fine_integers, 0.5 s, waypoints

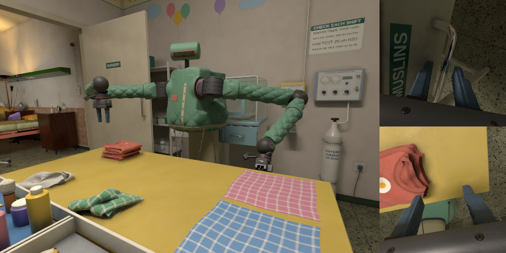R 637 -147 1013, 0 0 -100, 18 -98 0, 59. L 342 664 727, 63 12 -77, -75 -14 -64, 30. Base. Camera 1160 957 1143, -75 -64 -16, -65 76 -2
63713,-14747,101270,31263,2855,55,5891,34168,66448,72655,-19534,16226,-5896,2979,0,0,0

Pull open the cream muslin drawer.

63710,-14736,101293,31264,2855,53,5891,34779,66595,72076,-19528,16227,-5895,0,0,2,-3
